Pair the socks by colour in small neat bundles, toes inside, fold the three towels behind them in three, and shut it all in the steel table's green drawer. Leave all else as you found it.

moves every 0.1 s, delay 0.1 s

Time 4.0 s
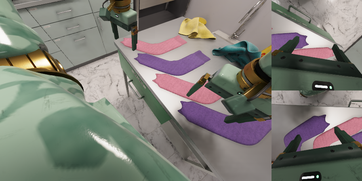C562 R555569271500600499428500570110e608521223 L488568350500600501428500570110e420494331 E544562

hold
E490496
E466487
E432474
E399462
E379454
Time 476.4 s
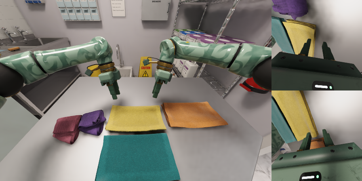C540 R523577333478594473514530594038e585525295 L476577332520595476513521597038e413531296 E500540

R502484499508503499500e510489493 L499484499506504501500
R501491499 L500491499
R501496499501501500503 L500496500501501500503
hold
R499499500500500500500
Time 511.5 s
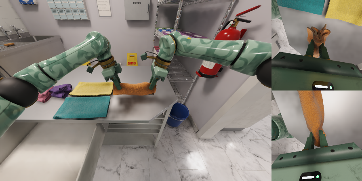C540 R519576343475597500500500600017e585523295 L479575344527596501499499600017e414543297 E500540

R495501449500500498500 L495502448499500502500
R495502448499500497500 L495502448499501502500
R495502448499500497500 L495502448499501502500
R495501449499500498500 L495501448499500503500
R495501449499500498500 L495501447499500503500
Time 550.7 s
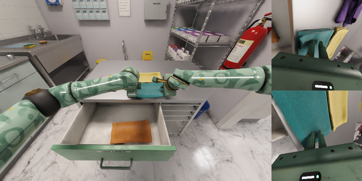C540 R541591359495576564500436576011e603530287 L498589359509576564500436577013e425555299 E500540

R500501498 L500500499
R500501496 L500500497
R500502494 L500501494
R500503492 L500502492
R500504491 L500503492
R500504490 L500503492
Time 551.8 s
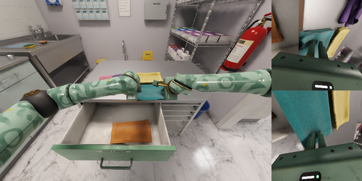C540 R541592354495575565500435576010e606530286 L498590353509576565500435576012e423556299 E500540

R501508493 L501507494
R500508494 L501506496
hold
hold
L500506499
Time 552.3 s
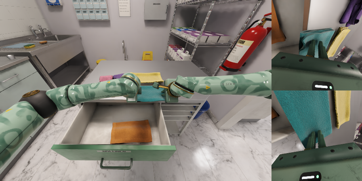C540 R541592351495575566500434575009e607530285 L498590351509575565500435576012e423556299 E500540

hold
R501508497 L500506498
R501508494497501500500 L500506495
R501508492 L500506493498501500500
R500508491497500500500 L501506493
R501508491497500500500 L501506493
R501507492496500500500 L501506492497500501500
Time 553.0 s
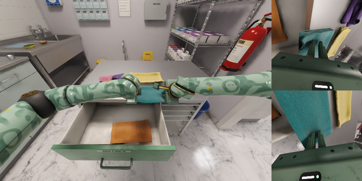C540 R541592348495576565500435576009e607530285 L498590349510576565500435576012e422556299 E500540

R501507493 L500505494
hold
L500505499
hold
hold
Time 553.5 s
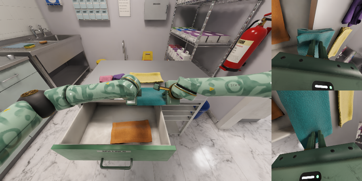C540 R541592346495577564500436577010e608529284 L498590346509577564500436577012e422555299 E500540

hold
R501499496499501500512 L501498497499500500510
R502492492499501500540 L501491492500500500540
R502491486499500500540 L501491486500500500533
R502494480500500500535 L502494479500500500525
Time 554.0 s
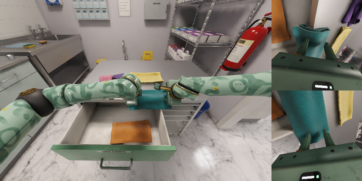C540 R541589343495577563501437578051e609528282 L498588344509577564501436577055e422554299 E500540

R502501477 L502502477
R502508479 L502509479
R501508488 L501508488
L501503495
R500500499
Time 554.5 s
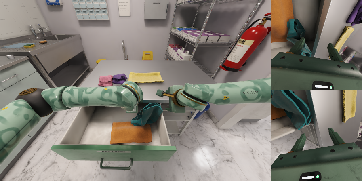C540 R542591335495577563501437577076e611528280 L499589335509577564500436577076e422554299 E500540

R500500499 L500500499
hold
hold
hold
hold
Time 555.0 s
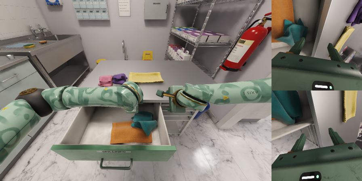C540 R542591334495577563501437577076e612528280 L499589335509577563501436577076e422554299 E500540

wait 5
R497496497497504499500 L496497498498501498500
R494491495494508499500 L492494496495502496500
R490488493492512499500 L486490495492503494500
R490487492491515499497 L484488494491504493500
R489489490489516499500 L482487494490505492500
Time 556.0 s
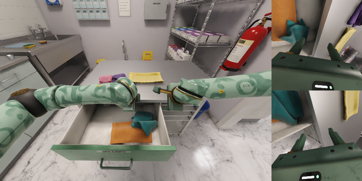C540 R540588333502582558508442581076e607524283 L496587333514580558500442581076e416553297 E500540

R488491490489516499500 L481488494490505492500
R488495489489516499500 L480488493490504492500
R487497489490516500500 L479488493490504492500
R486500489493517503500 L478487494490504491500
R484502489496518505500 L477487494491504489500
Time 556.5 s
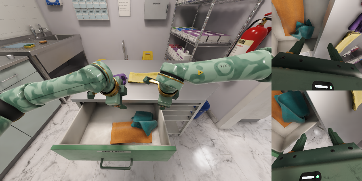C540 R534584328518591538532458585073e593519290 L486581330530586541499457590076e401552291 E500540

R483505489497518506500 L477487494491504488500
R483507490497518507497 L476488494491504488503
R483510490497518507497 L475487495490503488500
R484512490498518507500 L474488494490503488500
R485513489498518507500 L473487494490503487500
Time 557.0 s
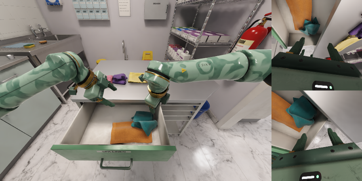C540 R525587323518595526563469571070e586523295 L473574327550583524499473596076e386553280 E500540

R487515489498517507500 L472486494491503487500
R490519491498515505500 L473485494491503486500
R492523492499513502500 L473485494491502485500
R494528493500511501500 L474485494491502485500
R496531494500509500500 L477486495492501486500
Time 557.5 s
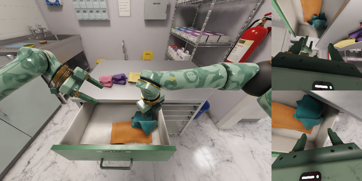C540 R519597318516597518583477550070e581532298 L458567324570571508499490599079e376554268 E500540

R498528495500507500500 L482488496494501489500
R499522496500506500500 L486491497496501492500
R500512497 L492494498498501495500
R500504499 L497498499499500498500
hold
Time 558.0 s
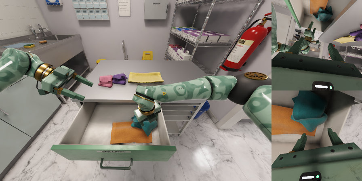C540 R518609315518597516589477540070e578541299 L450562323582557500500500600079e373554262 E500540

hold
hold
R499506498500500500503
R498514497501500500506
R497522497
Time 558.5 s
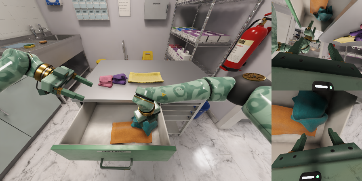C540 R517611315518597516589477540076e578541299 L449562323582557500500500600079e372555262 E500540

R497527497
R498529497500500501500
R499529499
R501527500
R501523500
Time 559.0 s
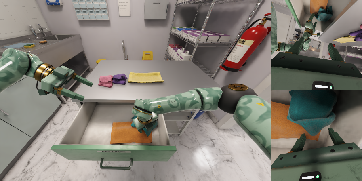C540 R516625314517597516589478540076e576550299 L450562323582557500500500600079e372555262 E500540

R501519500
R501514500
R501507500
hold
hold
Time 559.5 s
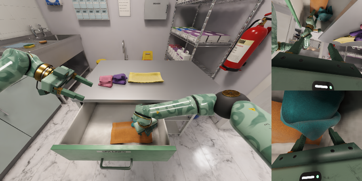C540 R517633315517597517589478540076e576556298 L450562323582557500500500600079e372555262 E500540

R500500499
hold
hold
R500499501500500500492
R499499502
R499500502500500500492
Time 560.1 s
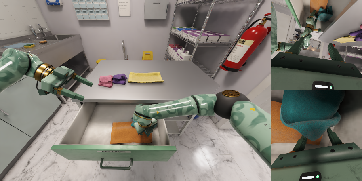C540 R517633315517597517589478540068e576556298 L450562323582557500500500600079e372555262 E500540

R499500502
R499500502500500500492
hold
R500500501501500500493
hold
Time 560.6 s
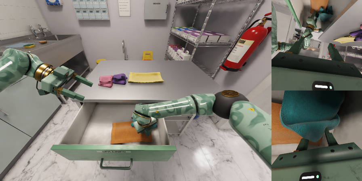C540 R516633316517597516589478540044e575556298 L450562323582557500500500600079e372555262 E500540

R500499500500500500492
R500499499
R500500499500500500497
hold
hold
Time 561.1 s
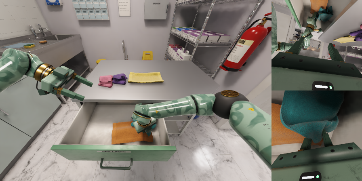C540 R516634316517597517589478540034e575556298 L450562323582557500500500600079e372555262 E500540

R500499500500500500492
hold
R500500500500500500497
hold
hold
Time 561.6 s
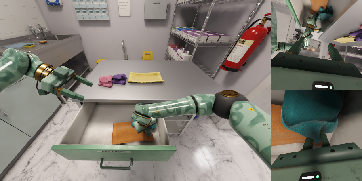C540 R516634316517597517589478540024e575556298 L450562323582557500500500600079e372555262 E500540

R500499499500500500492
hold
R500500500500500500495
hold
hold
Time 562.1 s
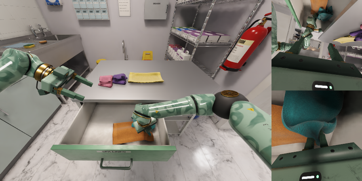C540 R516634316517597517589478540017e575556298 L450562323582557500500500600079e372555262 E500540

R501500499500500500493
hold
hold
R500499500
R500499500500500500493
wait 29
R500496500
R499493500
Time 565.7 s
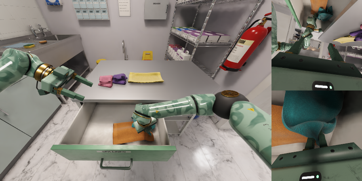C540 R516634316517597516589478540015e575556298 L450562323582557500500500600079e372555262 E500540

R499491500
R499491500
R500490501501501499500
R500491501
R499494500
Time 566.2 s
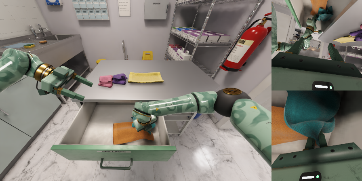C540 R516630316517597517589477539015e575554299 L450562323582557500500500600079e372555262 E500540

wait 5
R501500500
hold
hold
hold
R500499499500500500510
hold
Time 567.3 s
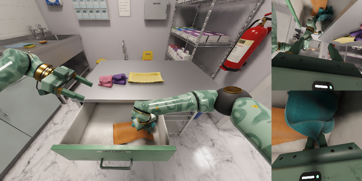C540 R516628317518597517589477539015e575553299 L450562323582557500500500600079e372555262 E500540

hold
R501500500500500500497
hold
hold
hold
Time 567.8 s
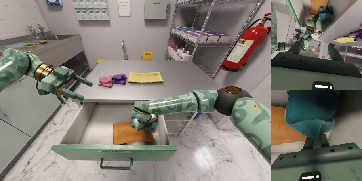C540 R516628317518597517589477539022e575553299 L450562323582557500500500600079e372555262 E500540

hold
R500499499500500500512
hold
hold
hold
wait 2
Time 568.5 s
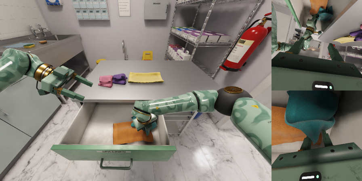C540 R516628317518597517589477539034e575553299 L450562323582557500500500600079e372555262 E500540

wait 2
R499499500
R499498501
R498496502500500500497
R498494502500500500496
R498494501
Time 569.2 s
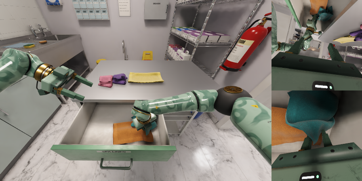C540 R516628317518597517589477539031e575553299 L450562323582557500500500600079e372555262 E500540

R499496501
hold
hold
R500500500500500500492
hold
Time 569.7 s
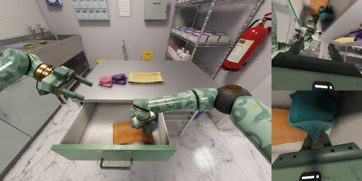C540 R515626318518597517589477539030e574552299 L450562323582557500500500600079e372555262 E500540

hold
R500499499
R500499499500500500492
hold
R500499500500500500497
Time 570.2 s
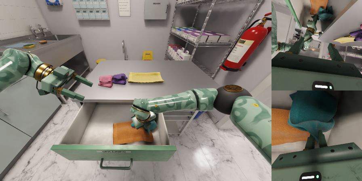C540 R515626318518597516589477539014e574552299 L450562323582557500500500600079e372555262 E500540

hold
R500500499501500500495
R500500499
R500500499500500500497
R500499500
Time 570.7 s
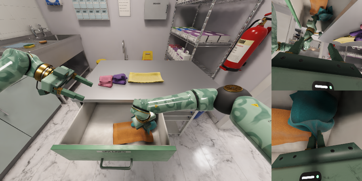C540 R515626318518597517589477539006e574552299 L450562323582557500500500600079e372555262 E500540

hold
hold
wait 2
R500494501
R499488503
R498484503
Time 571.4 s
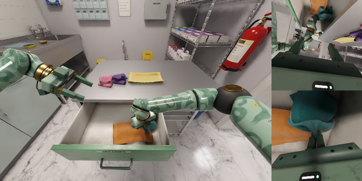C540 R515626318518597517589477539005e574551299 L450562323582557500500500600079e372555262 E500540

R498485503
R499485503
R499486503
R499491502
hold
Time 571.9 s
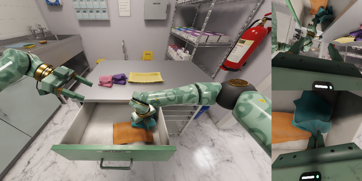C540 R514618320518597517589477539005e574546300 L450562323582557500500500600079e372555262 E500540

hold
hold
R500498500
R499491502
R498482506
R497473509500499500500
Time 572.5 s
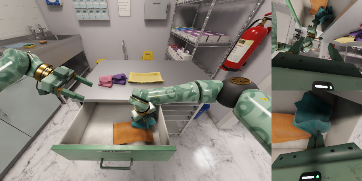C540 R514615321518597517589477539005e573545300 L450562323582557500500500600079e372555262 E500540

R497467510
R498464510
R498464509
R498463509
R499463509
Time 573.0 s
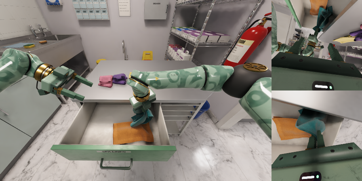C540 R512598326517597517589477540005e573534300 L450562323582557500500500600079e372555262 E500540

R499463509
R500463507
R500463505
R500462504500500502500
R499463502499497506500
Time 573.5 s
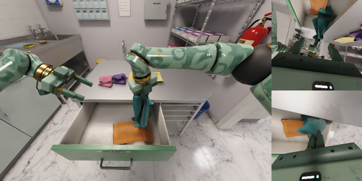C540 R512579330517597517589477540005e571522298 L450562323582557500500500600079e372555262 E500540

R498463501499494511500
R497463500499493514500
R498463499498493514500
R498462499498492514500
R499462500498492515500
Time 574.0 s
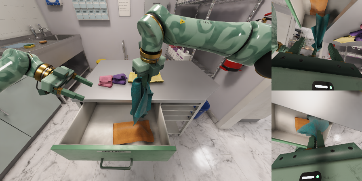C540 R511560331495599515587497550005e578516295 L450562323582557500500500600079e372555262 E500540

R499462499498492515500
R500463499499492514500
R500462499499492514500
R500461498498492514500
R501461498498492515500
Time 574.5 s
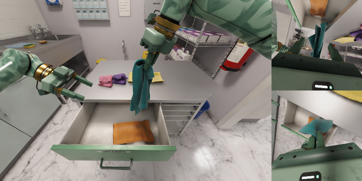C540 R510540331468594510576519562005e586515292 L450562323582557500500500600079e372555262 E500540

R501462498498493514500
R502464499499493513500
R502467499499494512500
R502473498499495510500
R501480498499496507500
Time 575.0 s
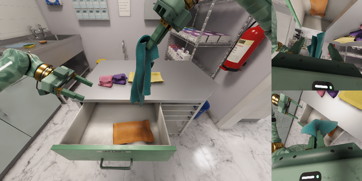C540 R511522330447585502562537569005e588513290 L450562323582557500500500600079e372555262 E500540

R500489499499497504500
R500496499500499502500
hold
hold
hold
